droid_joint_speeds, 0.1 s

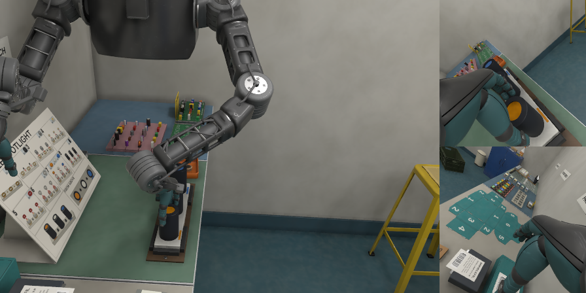R joints 45 12 -24 85 14 -88 22, 679 -162 1163, 0 0 -100, 100 0 0, 96, tips 15 -12 123, 21 106 124, 4 106 125, -13 107 122. L joints 57 22 -84 72 87 -103 -139, 432 130 934, 0 0 -100, 98 -18 0, 75, tips 16 -1 125, 24 -91 126, 5 -91 126, -10 -40 64. Torso joints 530. Base. Camera 1300 267 1626, -88 0 -48, -3 100 5

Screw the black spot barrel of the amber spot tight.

[-0.01, 0.00, 0.00, 0.00, 0.00, 0.01, 0.00, 0.00, 0.000, 0.000, 0.000, 0.000, 0.000, 0.000, 0.000, 0.000, 0.000, 0.000, 0.000, 0.000, 0.22, 0.16, 0.00, 0.35, 0.25, -0.15, 0.23, 0.22, 0.000, 0.000, 0.000, 0.000, 0.000, 0.000, 0.000, 0.000, 0.000, 0.000, 0.001, 0.011, 0.006, 0.000, 0.000, 0.00]
